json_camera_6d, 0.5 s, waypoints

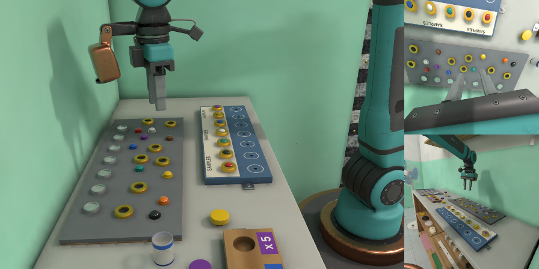R -92 -69 748, 2 91 42, 39 38 -84, 37. Camera 414, -2 -91 -42
{"arm": {"position": [-0.092, -0.069, 0.748], "rotation": [0.923, -0.175, 0.344, 0.385, 0.381, -0.840], "gripper": 0.037}}

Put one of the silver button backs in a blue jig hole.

{"arm": {"position": [-0.157, 0.029, 0.730], "rotation": [0.524, -0.366, 0.769, 0.852, 0.210, -0.480], "gripper": 0.037}}
